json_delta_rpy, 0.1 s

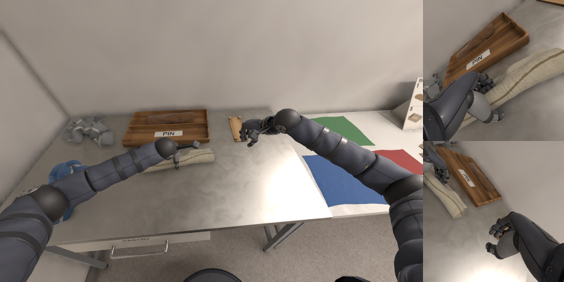R 584 -200 993, 8 3 -100, 91 41 8, 20, tips 15 29 124, 21 64 126, 4 65 125, -13 65 122, -27 67 109. L 592 104 885, -4 -1 -100, -99 -13 4, 58, tips 15 -10 124, 21 -83 125, 4 -83 125, -12 -84 122, -27 -86 109. Base. Head -6 46. Camera 130 -8 1481, 69 -7 -72, -10 -100 0

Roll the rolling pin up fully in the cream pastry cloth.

{"left": {"position": {"x": -0.3, "y": 0.0, "z": -2.0}, "grip": 0.60}}
